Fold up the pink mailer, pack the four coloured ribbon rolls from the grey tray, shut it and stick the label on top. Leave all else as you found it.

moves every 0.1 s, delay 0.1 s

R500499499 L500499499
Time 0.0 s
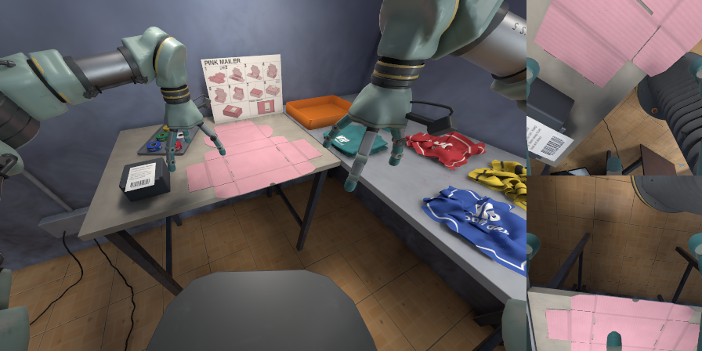C542 R549554323500600500400500497142t500418647i571541647m429541647e609521299 L448572356500600500600500503142t500582647i571459647m429459647e402521303

B501497502
B505489508
B510479515
B515468523
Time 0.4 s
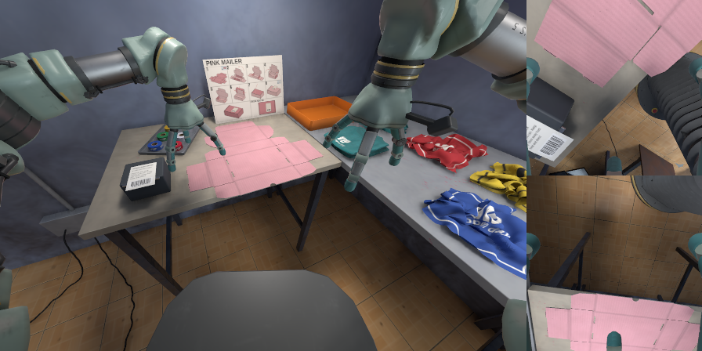C542 R549553323500600500400500497142t500418647i571541647m429541647e611521300 L449572357501600500600499503142t500582647i571459647m429459647e404521304

L505499501 B520459530
B524451535
B527445539
B529442543
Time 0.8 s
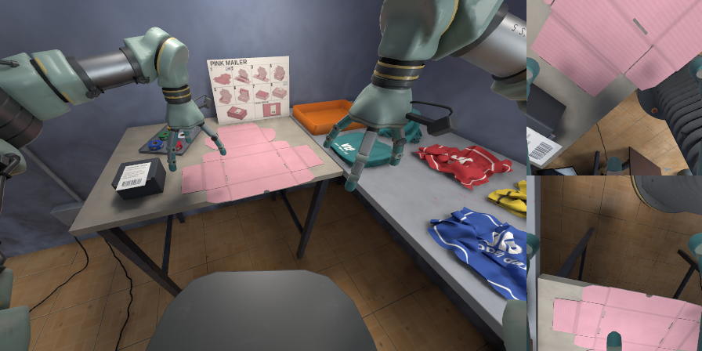C542 R549554323500600500400500497142t500418647i571541647m429541647e610521299 L448572357500600500600500503142t500582647i571459647m429459647e403521304

B531440545
B530440544
B529442542
B527446540
